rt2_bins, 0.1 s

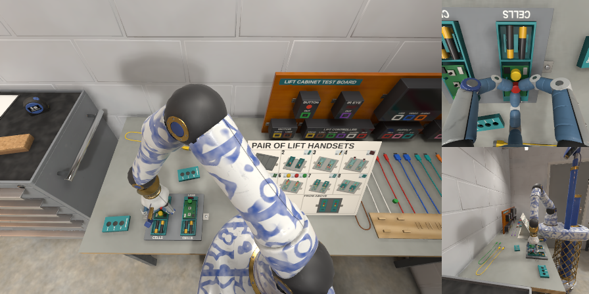R 278 369 30, -1 1 -100, 50 86 1, 12, tips 0 -13 132, 13 7 132, -12 6 132. Base. Camera 12 151 794, 58 0 -82, 0 -100 0

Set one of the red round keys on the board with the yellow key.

0 128 128 127 128 128 128 255 128 128 128 128 128 128 128 128 128 128 128 128
